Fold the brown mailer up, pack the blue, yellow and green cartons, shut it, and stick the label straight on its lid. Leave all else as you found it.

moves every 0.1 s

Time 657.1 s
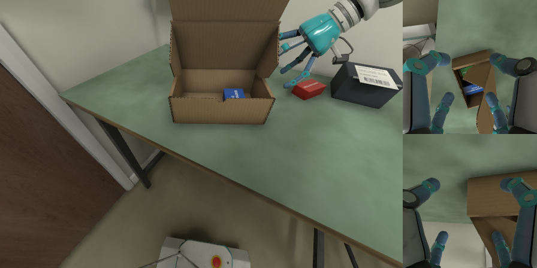C548 R552542350440579516429458444100t500444623i557500623m500557623r444500623e609490274 L465500332506599514448490585070t500542623i541500623m500458623r458500623e395464300 E508548

Lt500508500i508500500m500492500r492500500
Lt500516500i516500500m500484500r484500500
Lt500523500i524500500m500477500r476500500
Lt500525500i527500499m500473499r473500499
Lt500524495i528500493m500472493r472500493
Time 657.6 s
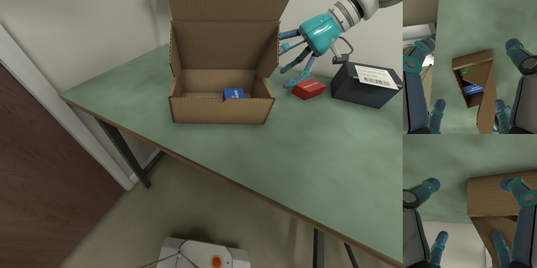C548 R552542350440579516429458444099t500444623i557500623m500557623r444500623e609490274 L465500332506599514448491585123t500569624i568500623m500432624r432500624e395464300 E508548

Lt500526488i528500487m500472487r472500487
Lt500528482i529500482m500471482r472500482
Rm500501501 Lt500526480i526500480m500474480r474500480
Lt500517485
hold
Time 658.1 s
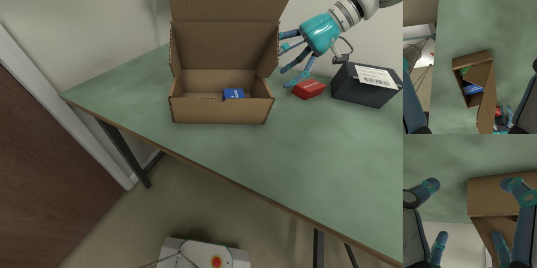C548 R552542350440579516429457444100t500444623i557500623m500557623r444500623e609490274 L465500332506599514448491585126t500603602i602500602m500398603r398500603e395464300 E508548

hold
hold
R501499497m500500499 L501499498 B501500501
R501499494 L501499496 B503500503
R502499492500501500500 L501499494 B505500506
R502499490 L501499491 B508500510
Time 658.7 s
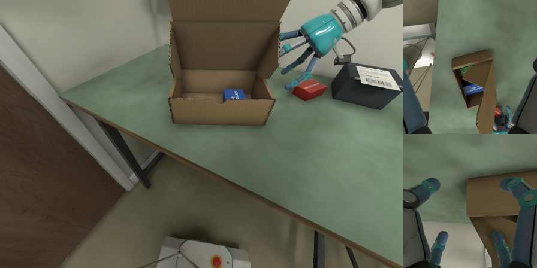C548 R553542349440579516429458444099t500444623i557500623m500557623r444500623e611491273 L465500331506599514448490585126t500604600i604500601m500396600r396500600e395464300 E508548

R501498487500501500500 L501498488501501500500 B511500513
R503498485 L502498488 B512501514
R505499482500502500500e517497488 L504499488500502500500 B513502515
R508499480500502500500 L506499487500503500500 B514502514
R509499479500503500500 L508499488500503500500 B515503512
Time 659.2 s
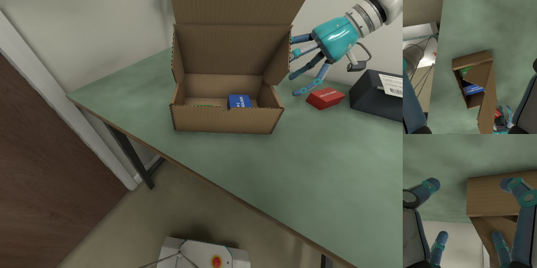C548 R555542341441579518427458446099t500444623i557500623m500556623r444500623e620490268 L467500325506599515450490586126t500604600i604500601m500396600r396500600e394464300 E508548

R511498478500503500500 L510499489500503500500 B515504511
R510498479500503500500 L509499489500503500500 B514505509
R510498479500503500500 L509498489500503500500 B513505507
R509498480500503501500 L508498490500503500500 B511506504
R509499484500503501500 L508499492500503500500 B510506503
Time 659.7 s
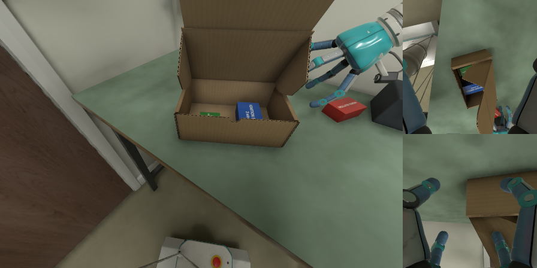C548 R561542329442579522424457451099t500444623i557500623m500557623r444500623e629488256 L472500319507599515456490589126t500605599i604500601m500396600r396500600e398464301 E508548

R506498487500502500500 L505498493500502500500 B508507504
R503499492 L503499497500502500500 B506507501
R502498495500501500500 L502498498 B504507501
hold
R501499498
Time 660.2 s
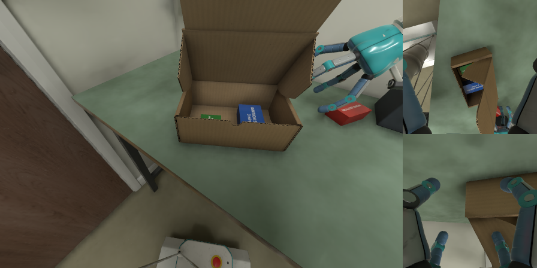C548 R563542325443578523423457453099t500444623i557500623m500557623r444500623e632488253 L474500317507599514459490591126t500605599i604500601m500396600r396500600e400464302 E508548

L500499499
hold
hold
hold
R501497512499496500500 L511495507500498500500 B500500500
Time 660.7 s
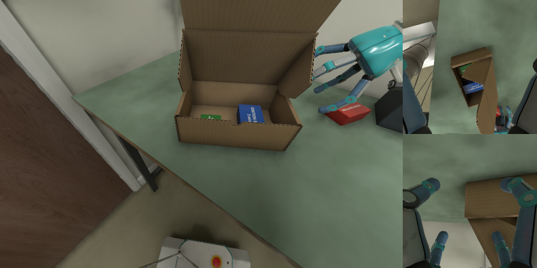C548 R563542325443578523423457453099t500444623i557500623m500557623r444500623e632488252 L474500317507599514459490591126t500605599i604500601m500396600r396500600e400464303 E508548

R502496526498492500500 L524492515499497500500
R502496535498489500500 L534490520499496501500e535484512
R502496541497487500500 L539490525499494501500
R489497536499489500500 L542488528499493500500
R474500528501492500500 L543487527499494500500
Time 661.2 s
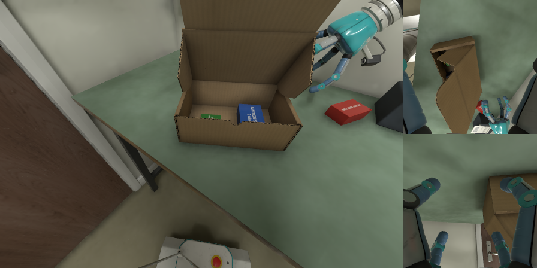C548 R562540343439579508434455440099t500444623i557500623m500557623r444500623e616489269 L493496329505599512450492586126t500605599i604500601m500396600r396500600e420458308 E508548

R466504520502495500500 L543489524500494500500
R462507515502497500500 L543494521500494500500
R463512508502499501500 L541505513499494500500
R465515502502500503500e480509506 L537516503499493501500
R467516499501500504500 L532520495500494501500
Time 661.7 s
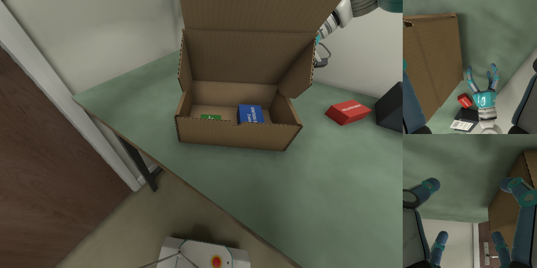C548 R542546350436577507439455435099t500444623i557500623m500557623r444500623e599493278 L515497339502599510440493580126t500605599i604500601m500396600r396500600e447456307 E508548

R469514499501501503500 L525521489501496500500
R474511496500501502500 L513520479500497500500
R483506494500500501500 L502519470
R490503494 L497519467
R493501495 L496519468
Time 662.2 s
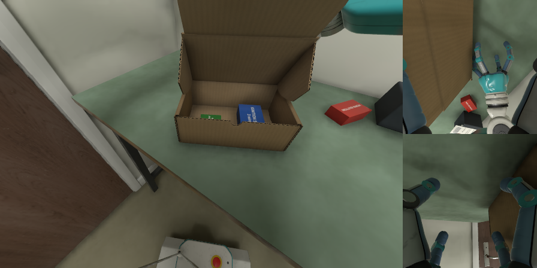C548 R530552349434574507440453435099t500444623i557500623m500557623r444500623e593497279 L522509327501599510437492577126t500605599i604500600m500396600r396500600e450462307 E508548

R496500496 L496520470i502500498
L496521472
L497522474i502500497
L498521477i503500496m500498498
L498518481
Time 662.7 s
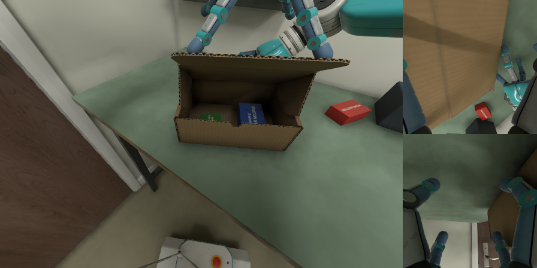C548 R529553348434574507440453435099t500444623i557500623m500557623r444500623e593498279 L520519313501599510437493577126t500605599i604500600m500396600r396500600e446470308 E508548

L498514486m500498497
L499509492i503500496
L500503496501500500500m500498497
hold
Lm500497496
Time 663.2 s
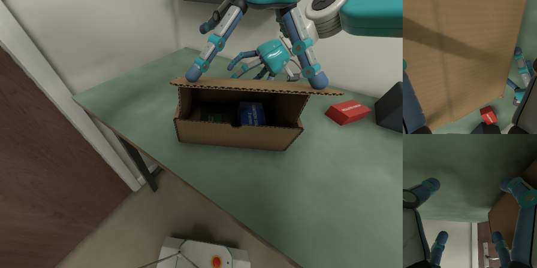C548 R529553348434574507440453435099t500444623i557500623m500557623r444500623e593498279 L520525308501599510437493577126t500605599i604500600m500396600r396500600e446473307 E508548

R500498499 Li503500496
R499492500501499500500
R499486500502498500500 Lm500497496
R498481499504496500500 Li503500495m500497496
R497478496507493499500
